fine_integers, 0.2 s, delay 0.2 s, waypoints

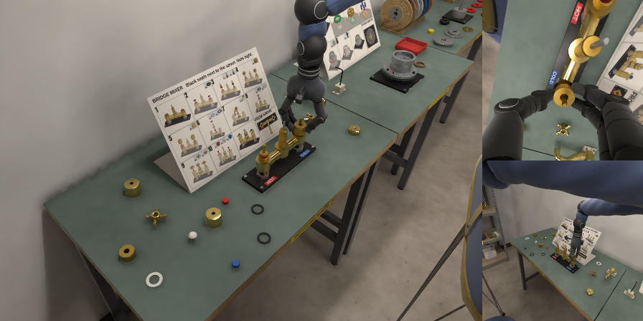R 590 -405 113, 0 0 -100, 100 3 0, 28, tips 0 -25 176, 15 25 178, -15 26 178. Camera 313 507 844, 34 -64 -69, -88 -47 0
59025,-40450,11268,21867,22545,64,2779,0,-2520,17622,1517,2460,17768,-1517,2559,17799

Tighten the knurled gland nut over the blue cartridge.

59037,-40572,11340,20428,23884,69,3528,0,-2945,17658,1517,2915,17788,-1517,3010,17826
